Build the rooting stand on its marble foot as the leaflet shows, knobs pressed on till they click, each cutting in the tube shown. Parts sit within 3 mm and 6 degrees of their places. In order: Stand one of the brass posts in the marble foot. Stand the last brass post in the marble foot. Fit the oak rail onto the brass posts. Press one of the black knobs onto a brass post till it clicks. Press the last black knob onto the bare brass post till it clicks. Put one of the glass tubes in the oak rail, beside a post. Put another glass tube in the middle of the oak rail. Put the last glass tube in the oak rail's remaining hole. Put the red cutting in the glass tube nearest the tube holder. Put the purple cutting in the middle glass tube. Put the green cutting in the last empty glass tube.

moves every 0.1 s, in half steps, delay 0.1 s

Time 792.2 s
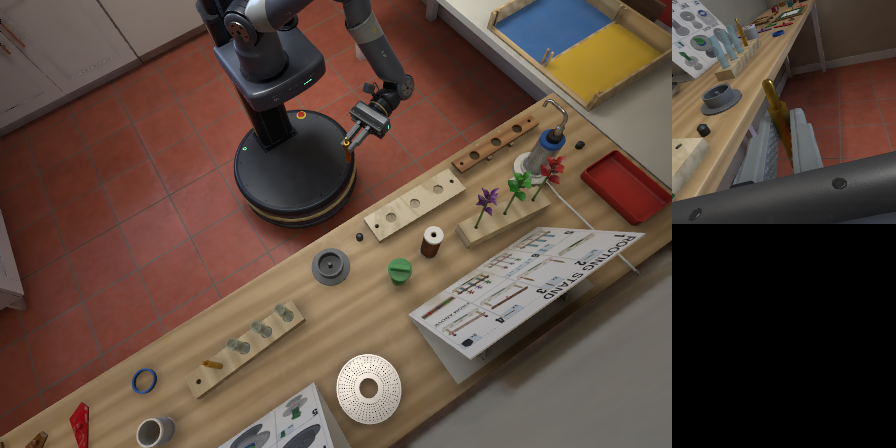C566 R485728409435518426425500566014e489641466

R497462501e503464499
R497472501e508470497
R498486499
hold
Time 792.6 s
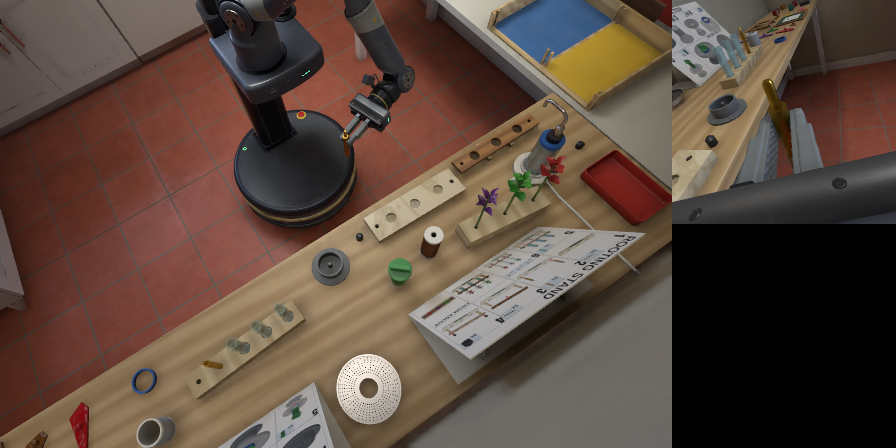C566 R485722409435518426425500566014e490634466

hold
hold
hold
B501500500
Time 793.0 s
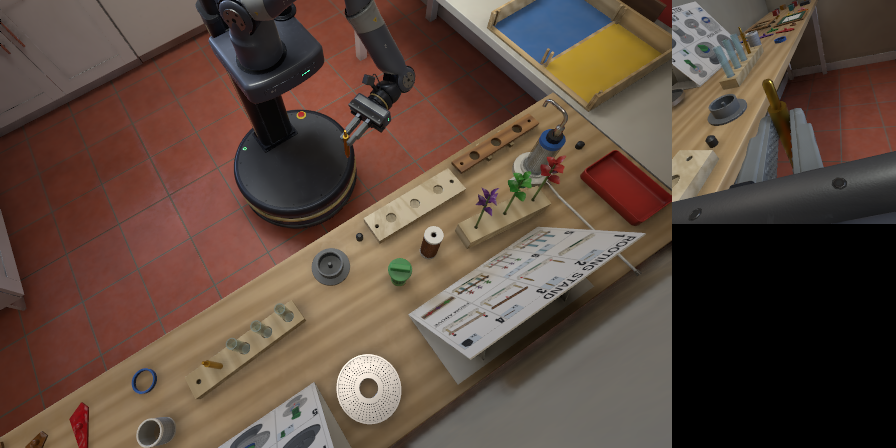C566 R485722409435518426425500566014e490635466

B506500500
R497498501 B517499499
B531499498
B542499498
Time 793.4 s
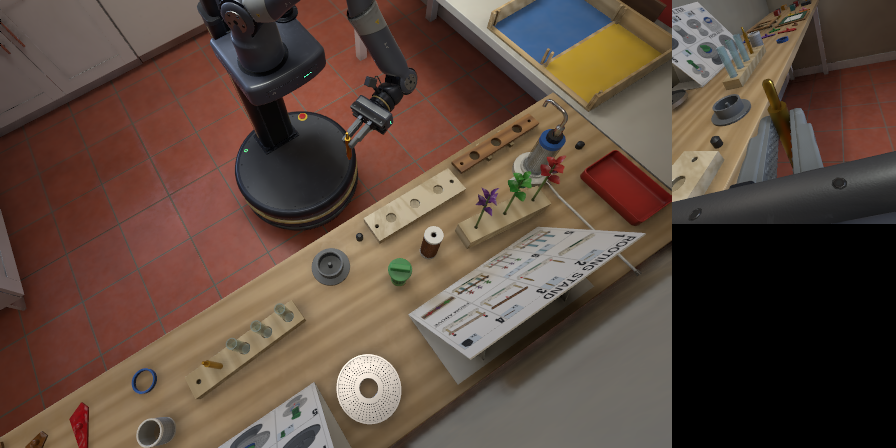C566 R488722403435518426425500566014e494634460

B551498497
B558498497
B561498497
B561498497
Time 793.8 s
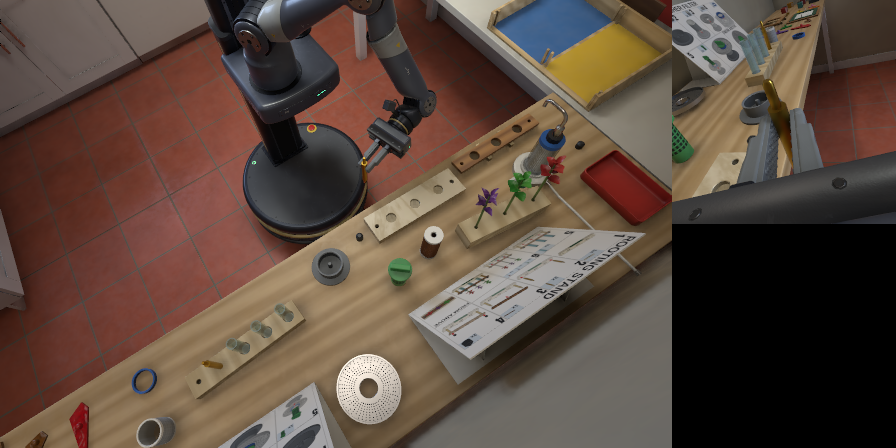C566 R501722381434518427425500567014e506634438

B560497496
B554498497
B546498498
B536499498
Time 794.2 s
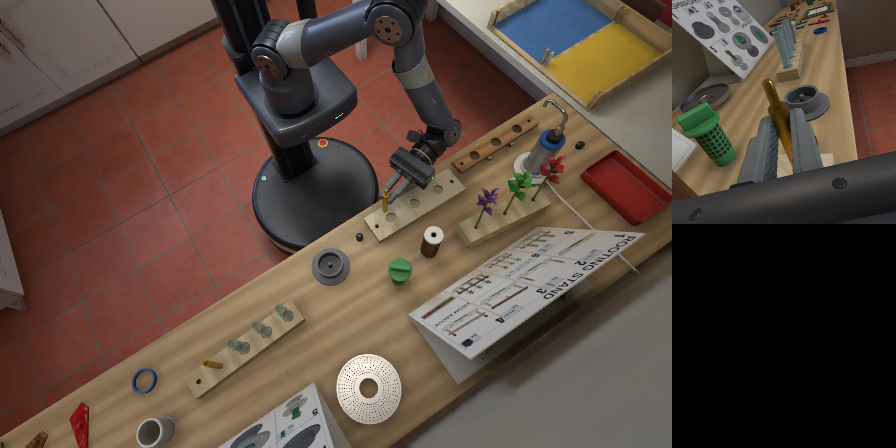C566 R512722360434518427426500567014e518634417

B523499498
B511500499
hold
hold
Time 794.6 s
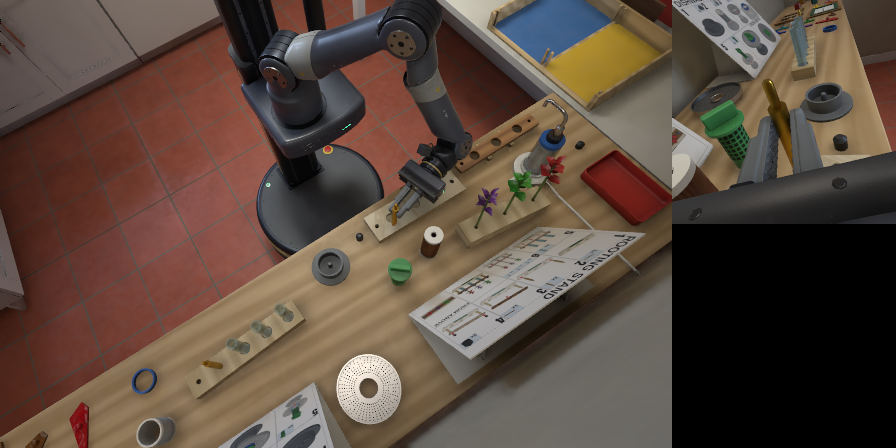C566 R515722354433518428426500568014e522634412

hold
hold
hold
hold
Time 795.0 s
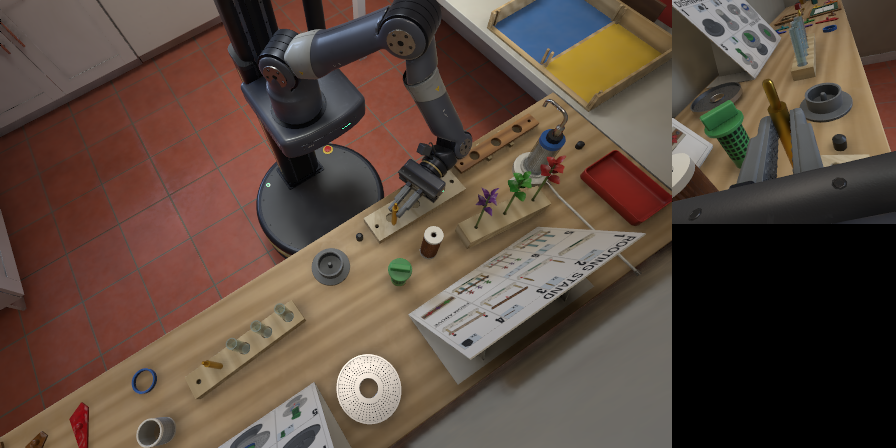C566 R515722354433518427426500568014e522634412

R514504507
R531508510
R536508513
R532508511
R519504507
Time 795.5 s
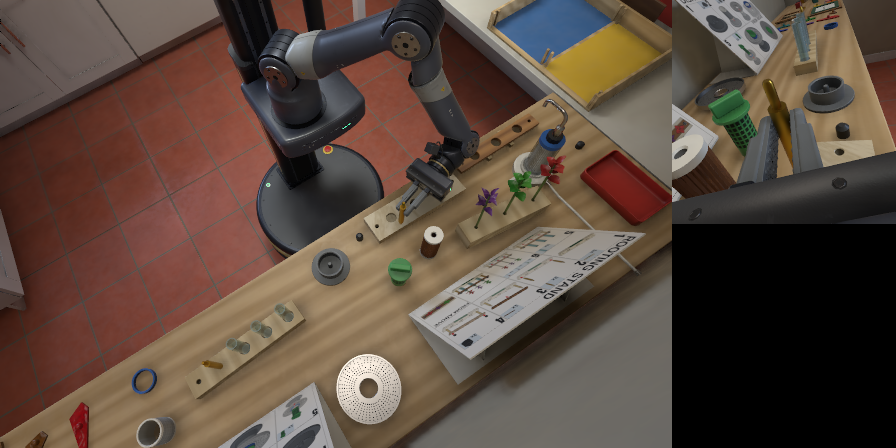C566 R522724356433518428426500568014e525639414

hold
hold
hold
hold
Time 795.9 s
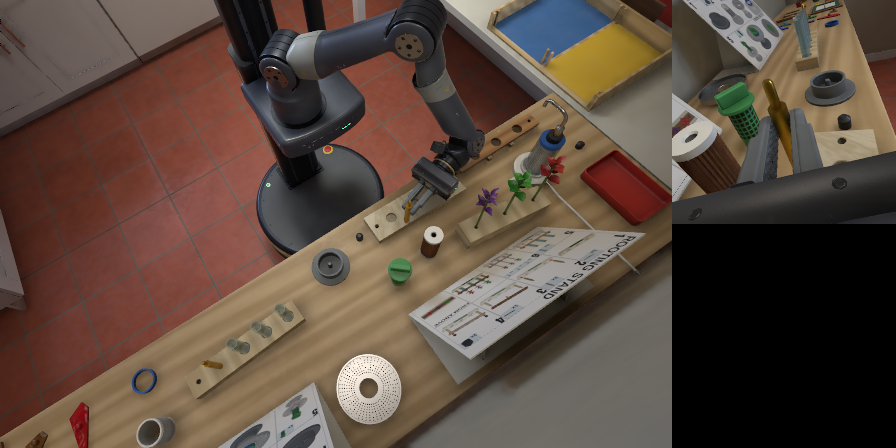C566 R523725357433518427426500568014e525639414

R497498501
R496498503
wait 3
R480498500
R461500497
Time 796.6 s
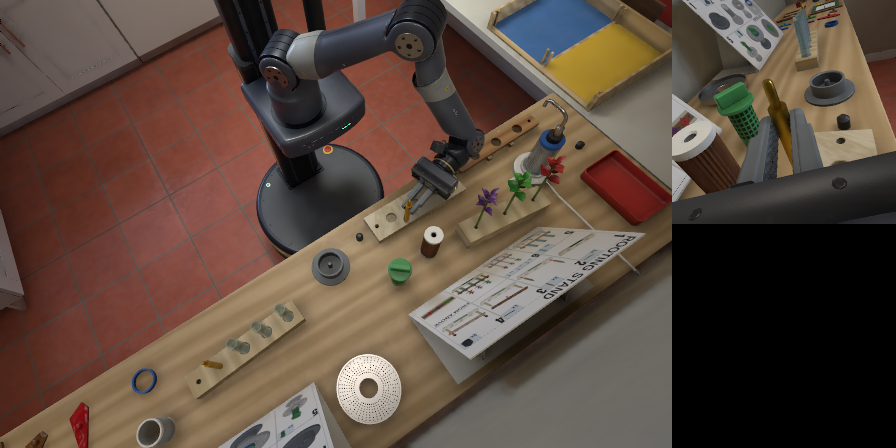C566 R523725357434518427426500568014e525638414

R445502494
R438502495
R437502497
R441504499499500502500
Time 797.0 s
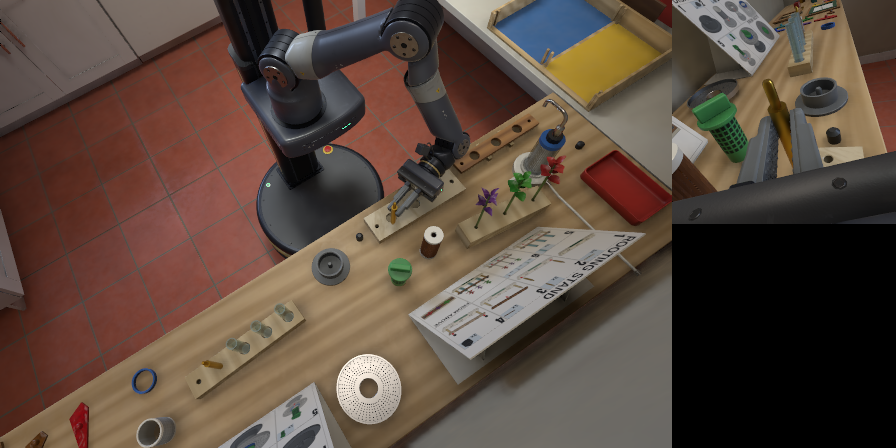C566 R511725356434518427426500567014e522635411

R459512498
R478518499
R494520499
R497520501
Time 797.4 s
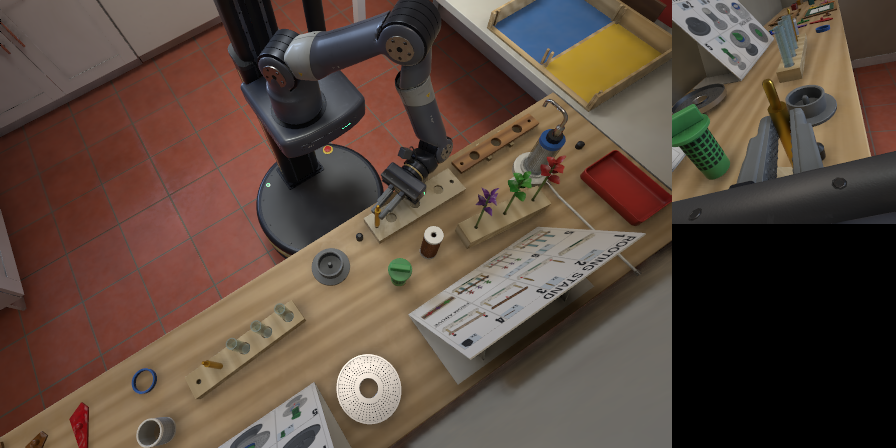C566 R504729356433517427426499567014e522637409

R497520501
R498516499
R498508499
R497502501
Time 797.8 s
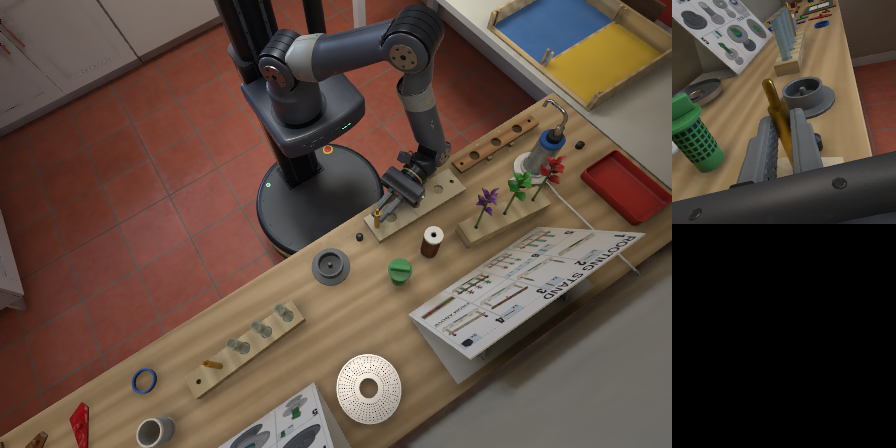C566 R504732356433517427426499568014e523640408

hold
hold
R497502501501500498517
hold
hold
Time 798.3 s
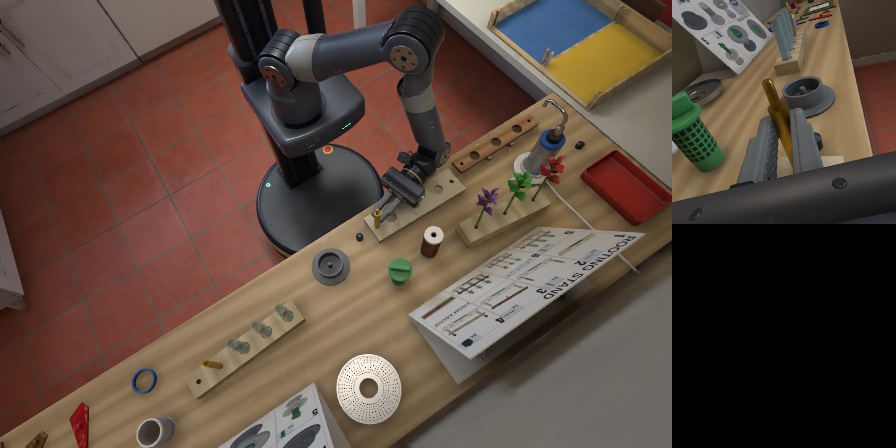C566 R504733356433517427426500568020e524641408

hold
R498498499
hold
R504496506
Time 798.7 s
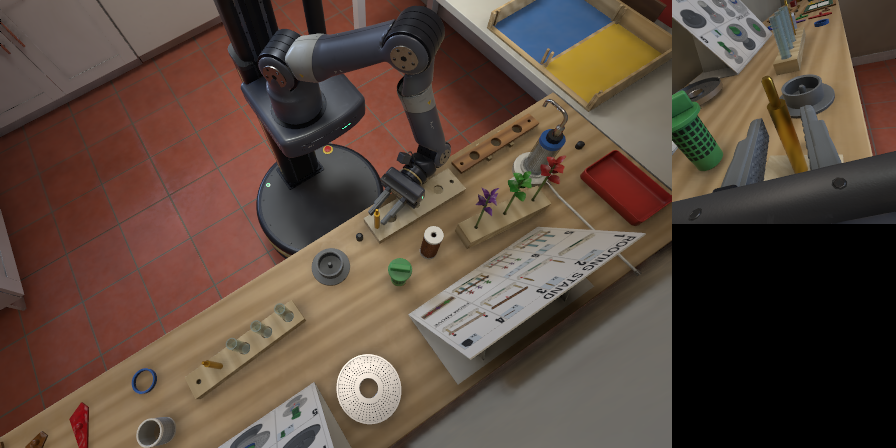C566 R504733356433517427426500568031e523641408

R515490520
R525478532500498500500
R530462540501494498500
R512442530504488497507
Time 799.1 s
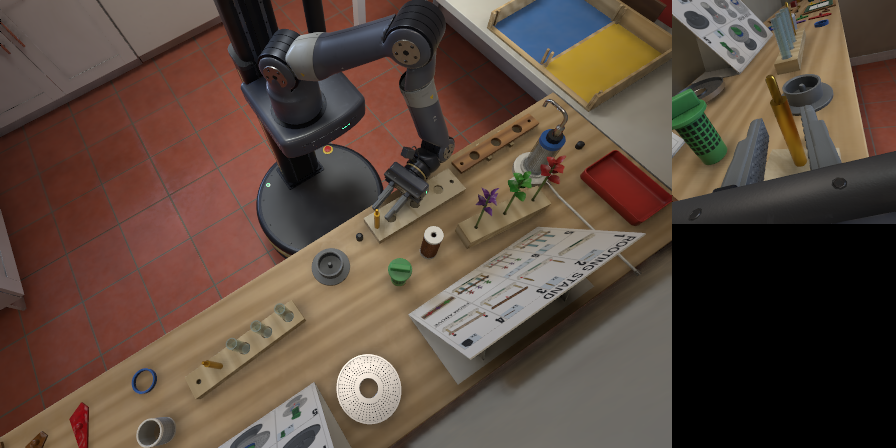C566 R508730361434517427425500567031e524636415

R477426502506480496500
R451422477507476494500
R443424462507476494500
R442428455506480496500
